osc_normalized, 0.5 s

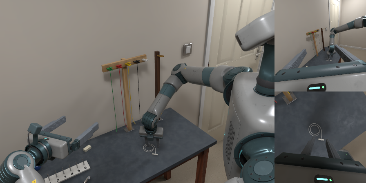R 460 -389 88, 1 -32 -95, -100 -4 0, 50. L 638 45 548, -12 -98 -16, -99 12 1, 128. Camera 257 592 1003, 24 -85 -48, -97 -25 -5

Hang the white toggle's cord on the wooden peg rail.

[-0.031, 0.016, -0.092, -0.002, 0.006, -0.030, 0.22, 0.000, 0.000, 0.000, 0.000, 0.000, 0.000, -1.00]
